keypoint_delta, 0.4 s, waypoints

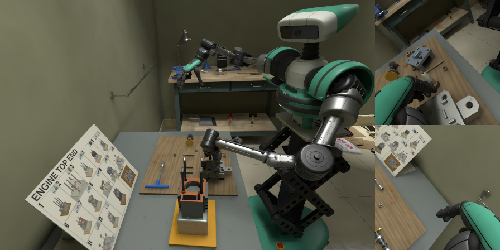R 6 325 1126, 0 100 -1, -95 -1 -30, 96, tips 15 -13 123, 23 104 125, 6 106 125, -10 40 66, -22 39 59. L 106 589 777, 10 100 -1, -7 0 -100, 96, tips 15 12 123, 21 -106 124, 4 -107 125, -12 -107 122, -28 -103 103. Base. Camera 646, -2 44 90, 100 4 0

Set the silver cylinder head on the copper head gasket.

R500500500t500500500i500501500r500500500l501500499 L501508500497500500497500500t500500500i500501500m500500500r500500500l500498499 B500500500
